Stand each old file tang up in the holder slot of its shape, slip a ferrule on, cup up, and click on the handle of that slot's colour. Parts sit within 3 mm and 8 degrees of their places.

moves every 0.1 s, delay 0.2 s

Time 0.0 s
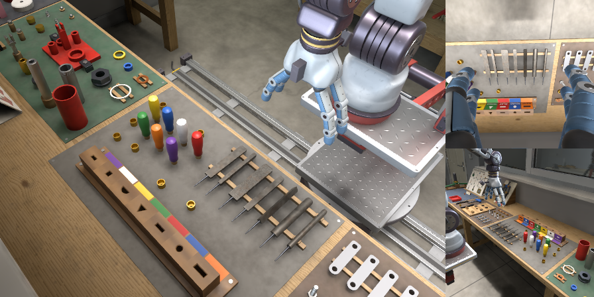C551 R541630379500600500569500428126t518426647i518574647m482574647r482426647e599528442

hold
R500498500
R501494501e501494501
R501488501e501486500
R501482501e501480500
R501477500e502479501
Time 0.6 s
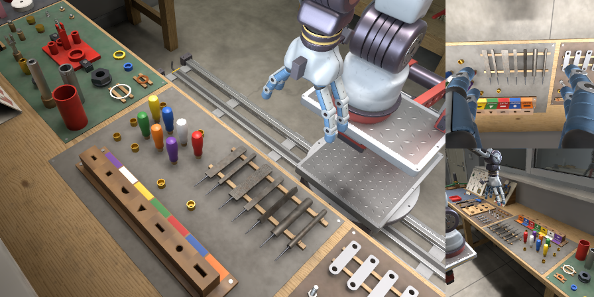C551 R541628379500600500569500428126t518426647i518574647m482574647r482426647e599527442

R501473501e503479502
R500475500e502479501
R500479501e501479500
R500480500e501479500
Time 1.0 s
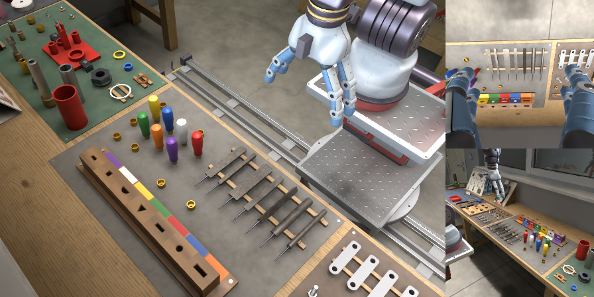C551 R541617380500600500569500428126t518426647i518574647m482574647r482426647e600519443

R501479500e501479500
R501479500e501479500
R500480501e501479500
R500480500e500480500
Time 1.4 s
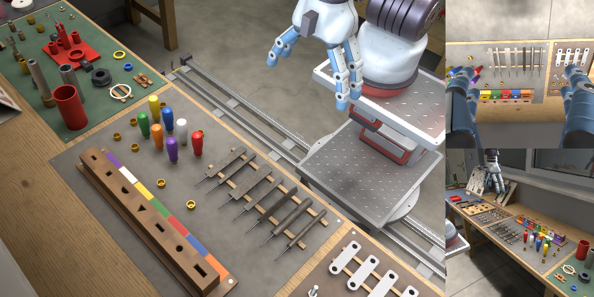C551 R542608380500600500569500428126t518426647i518574647m482574647r482426647e600510443

R500481500e501480500
R500481500e500480500
R499479500e501480500
R499480500e500480499
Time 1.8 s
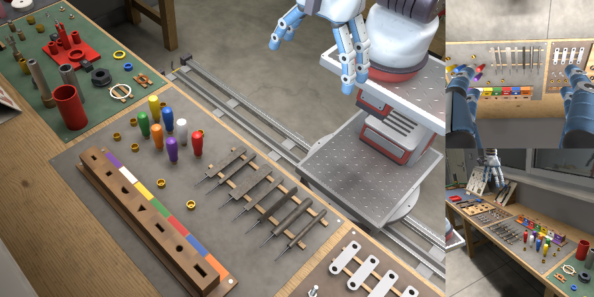C551 R542599380500600500569500428126t518426647i518574647m482574647r482426647e600501443

R499482499e499480498
R499485499e498481497
R498490498e498487497
R498496498
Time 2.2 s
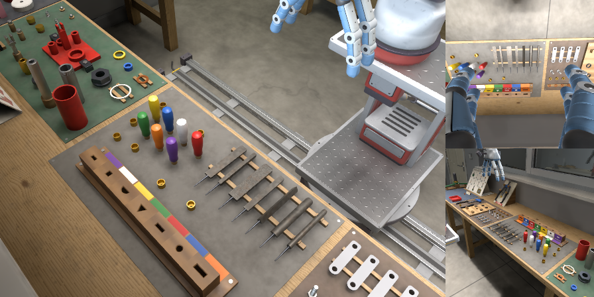C551 R541591380500600500569500428126t518426647i518574647m482574647r482426647e600492442

hold
hold
hold
R500500500
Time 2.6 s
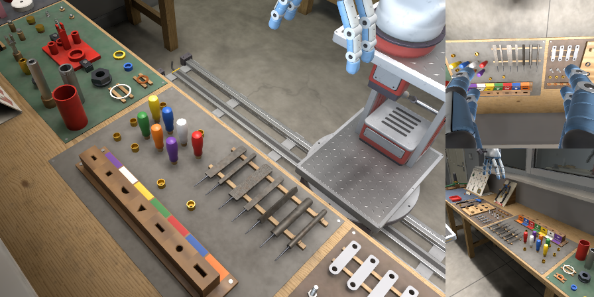C551 R541589379500600500569500428126t518426647i518574647m482574647r482426647e599489441

Rt500502500i500498500m500498500r500502500
R500499498t500505500i500495500m500495500r500505500
R500500496501500499500t500508500i500492500m500492500r500508500
R500506493t500510500i500490500m500490500r500510500
R501512491502500498500t500510500i500490500m500490500r500510500
R501515490502500498500t500508500i500490500m500490500r500510500
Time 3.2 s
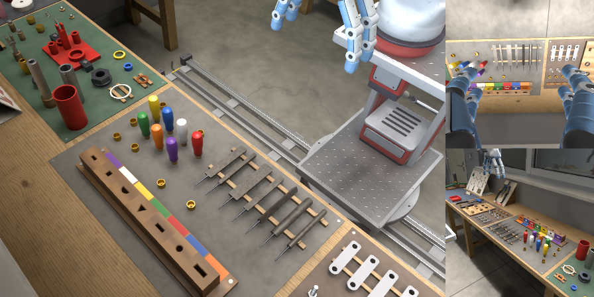C551 R541589378500600500569500428120t518432647i518568647m482568647r482432647e599489441

R500518489502500498500t500505500i500490500m500490500r500510500
R500520490502500498500t500505500i500489500m500489500r500511500
R501521490502500497500t500506500i500489500m500489500r500511500
R501520491503500497500t500507500i500489500m500489500r500511500
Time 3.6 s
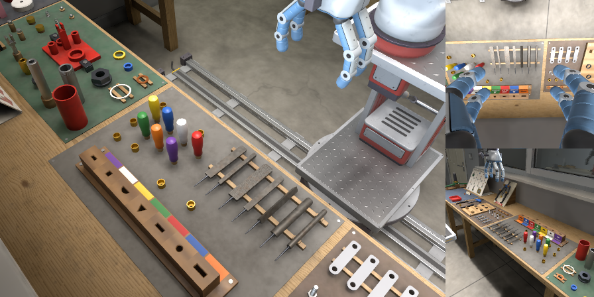C551 R541595374503600503569500428096t518443647i518555647m482555647r482445647e594491435

R500520491503500497500t500508500i500489500m500489500r500511500
R500520491503500497500t500508500i500489500m500489500r500511500
R500520491503500497500t500508500i500489500m500489500r500511500
R500520491503500496500t500508500i500489500m500489500r500511500
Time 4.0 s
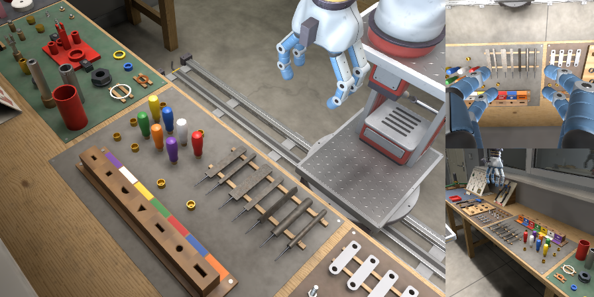C551 R541604370507599507569500428074t518451647i518542647m482542647r482458647e588494426

R500521491503500496500t500509500i500488500m500488500r500512500
R500521491503500496500t500510500i500488500m500488500r500512500
R500520491504500496500t500510499i500489499m500489499r500511499
R500520491504500496500t500511499i500494499m500494499r500506499
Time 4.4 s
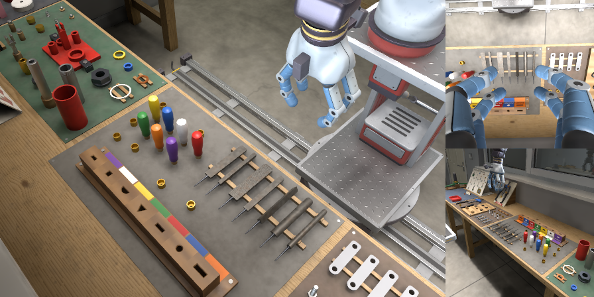C551 R541613366513598512569500428050t518462647i518528647m482528647r482472647e582498418

R500521491503501497500t500511500i500496500m500496500r500504500
R500521492503501497500t500511500i500498500m500498500r500502500
R500520492504500496500t500503499i500492498m500492498r500508498
R500521491504500496500t500511495i500480492m500480492r500520492
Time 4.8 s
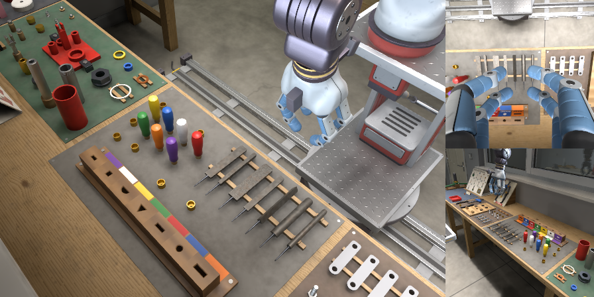C551 R541622362518597518569500428027t518476646i518519646m482519646r482481646e576504409

R499521491503500496500t500502500i500501500m500501500r500499500
R499521492503500496500t500504499i500497499m500497499r500503499
R500521492504500496500t500497503i500511504m500510504r500490504
R500521491504500496500
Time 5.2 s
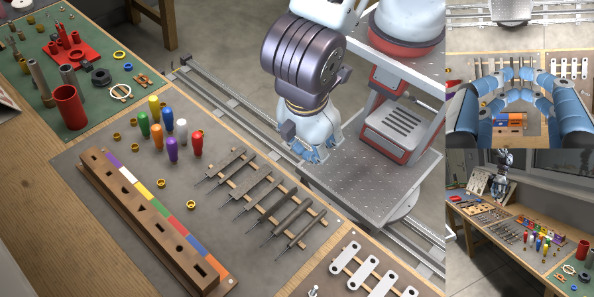C551 R541632358525594524569500428008t518485645i518509644m482510644r482490644e568514399

R500521491504500496500m500506502r500494502
R500521492503500496500
R500521492503500496500
R500521492504500496500
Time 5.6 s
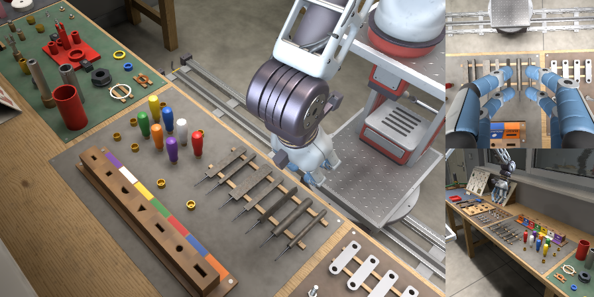C551 R541640355530591529569500428017t518483647i518516646m482516647r482484647e564521393

R500521492504500496500
R500521493503501496500
R499522493503501497500
R499522492503500497500
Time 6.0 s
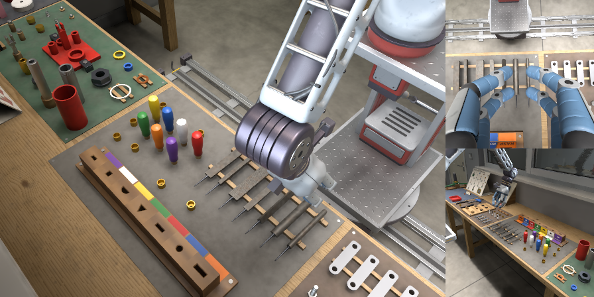C551 R541649351535587534569500428018t518483647i518517647m482517647r482483647e560531385

R500521492503500496500
R500521493503500497500
R500522493503500497500
R500522493502500497500
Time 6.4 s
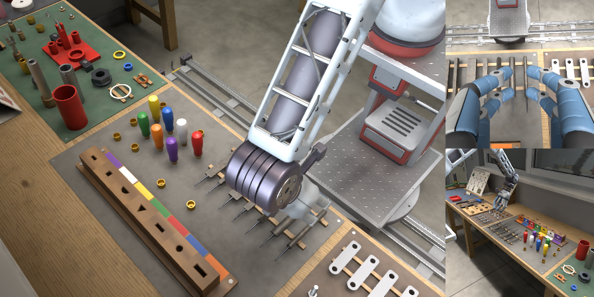C551 R541658348540583538569500427018t518483647i518517647m482517647r482483647e556542380

R500522494502500497500
R500522494502500498500
R500522494502500498500
R500521495502500498500
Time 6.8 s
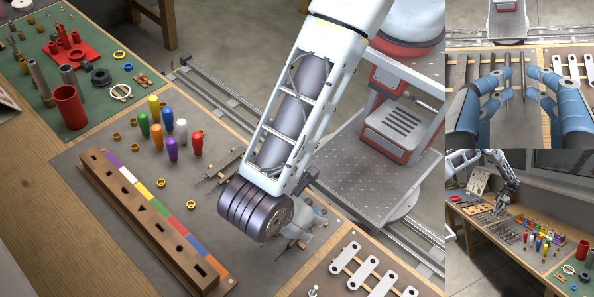C551 R541667345544580541569500427018t518483647i518517647m482517647r482483647e553553375

R500520496502500498500
R500515497
R500509498
R500503499500500500500
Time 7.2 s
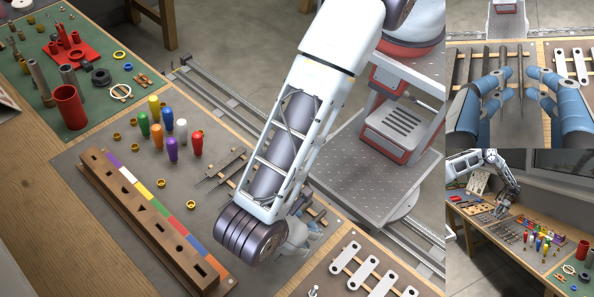C551 R541677343546577544569500427018t518483647i518517647m482517647r482483647e552564371

R500501500
hold
hold
R500503500
R500508499
